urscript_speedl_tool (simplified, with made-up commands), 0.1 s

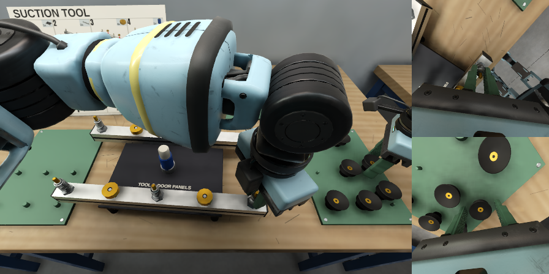R 407 398 253, 0 100 0, 60 0 80, 60. L 88 325 139, 0 100 0, 37 0 -93, 15. Base. Head 0 50. Camera 1282, 0 76 65, 100 0 0

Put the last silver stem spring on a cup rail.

right: speedl(in_tool([0.000, -0.001, 0.004, 0.02, 0.02, 0.00]), a=5)
right: rq_move(172)
left: speedl(in_tool([-0.003, 0.008, -0.007, 0.00, 0.00, 0.00]), a=5)
left: rq_move(185)
set_base([0.000, 0.000, 0.00])
set_head([0.00, 0.00])
